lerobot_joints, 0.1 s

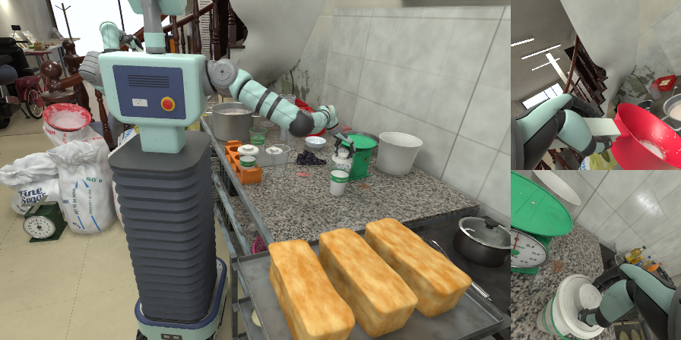R joints -31 60 27 92 58 -95 114, 169 -724 195, 0 0 -100, -18 -98 0, 36, tips 13 14 105, 18 63 105, 4 63 105. L joints 51 21 26 112 73 -127 54, 538 299 543, 43 -28 -86, -90 -5 -44, 27, tips 12 -18 104, 17 -57 105, 3 -58 105. Torso joints 372. Base. Camera -1030 -417 731, 88 6 -47, 8 -100 3
{"right_j1.pos": -31.0, "right_j2.pos": 59.7, "right_j3.pos": 26.6, "right_j4.pos": 91.7, "right_j5.pos": 57.7, "right_j6.pos": -94.5, "right_j7.pos": 114.1, "right_grip.pos": 45, "right_thumb_x.pos": 12.6, "right_thumb_y.pos": 14.2, "right_thumb_z.pos": 104.5, "right_index_x.pos": 17.9, "right_index_y.pos": 63.4, "right_index_z.pos": 105.3, "right_middle_x.pos": 3.8, "right_middle_y.pos": 62.8, "right_middle_z.pos": 104.9, "left_j1.pos": 50.6, "left_j2.pos": 20.9, "left_j3.pos": 25.8, "left_j4.pos": 111.5, "left_j5.pos": 73.3, "left_j6.pos": -127.1, "left_j7.pos": 53.8, "left_grip.pos": 33, "left_thumb_x.pos": 12.2, "left_thumb_y.pos": -18.1, "left_thumb_z.pos": 104.4, "left_index_x.pos": 17.4, "left_index_y.pos": -57.0, "left_index_z.pos": 105.3, "left_middle_x.pos": 2.8, "left_middle_y.pos": -57.6, "left_middle_z.pos": 104.5, "t1.pos": 372.1, "forward.pos": 0.0, "left.pos": 0.0, "turn_left.pos": 0.0}

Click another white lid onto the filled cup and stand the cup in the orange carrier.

{"right_j1.pos": -31.0, "right_j2.pos": 59.7, "right_j3.pos": 26.5, "right_j4.pos": 91.7, "right_j5.pos": 57.6, "right_j6.pos": -94.6, "right_j7.pos": 114.2, "right_grip.pos": 27, "right_thumb_x.pos": 14.6, "right_thumb_y.pos": 36.4, "right_thumb_z.pos": 99.1, "right_index_x.pos": 17.0, "right_index_y.pos": 48.3, "right_index_z.pos": 102.0, "right_middle_x.pos": 3.9, "right_middle_y.pos": 57.2, "right_middle_z.pos": 104.0, "left_j1.pos": 50.6, "left_j2.pos": 20.9, "left_j3.pos": 25.8, "left_j4.pos": 111.6, "left_j5.pos": 73.3, "left_j6.pos": -127.1, "left_j7.pos": 53.9, "left_grip.pos": 14, "left_thumb_x.pos": 13.8, "left_thumb_y.pos": -36.3, "left_thumb_z.pos": 99.5, "left_index_x.pos": 16.8, "left_index_y.pos": -44.9, "left_index_z.pos": 101.8, "left_middle_x.pos": 2.8, "left_middle_y.pos": -51.8, "left_middle_z.pos": 102.1, "t1.pos": 372.1, "forward.pos": 0.0, "left.pos": 0.0, "turn_left.pos": 0.0}
